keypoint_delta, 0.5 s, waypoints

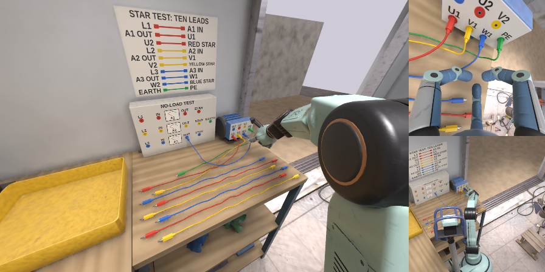R 269 372 594, -6 70 71, 96 -15 24, 20, tips 0 -18 133, 16 9 132, -15 9 132. Base. Head -24 30. Camera 1307, 0 51 86, 100 0 0

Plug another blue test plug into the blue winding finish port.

R449512471616519472604513431t500500500i500500500m499500500 B500500500 E500500
